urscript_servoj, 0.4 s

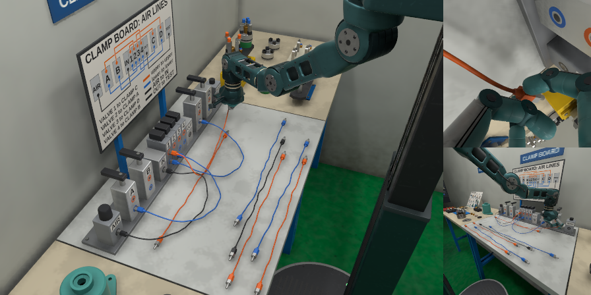R joints 33 42 43 2 -89 26, 547 -343 57, 30 -49 -82, 42 -70 58, 24, tips 0 29 104, 14 8 136, -14 8 136. Torso joints 792. Base. Camera 29 923 973, 31 -71 -64, -92 -40 0
servoj([0.5780, 0.7284, 0.7518, 0.0400, -1.5555, 0.4516])
rq_move(214)
set_thumb([0.000, 0.029, 0.104])
set_index([0.014, 0.008, 0.136])
set_middle([-0.014, 0.008, 0.136])
set_torso([0.792])
set_base([0.000, 0.000, 0.0000])

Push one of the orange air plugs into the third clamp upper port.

servoj([0.5714, 0.6896, 0.8404, 0.0195, -1.6207, 0.3075])
rq_move(239)
set_index([0.005, 0.003, 0.130])
set_middle([-0.004, 0.003, 0.130])
set_base([0.000, 0.000, 0.0001])
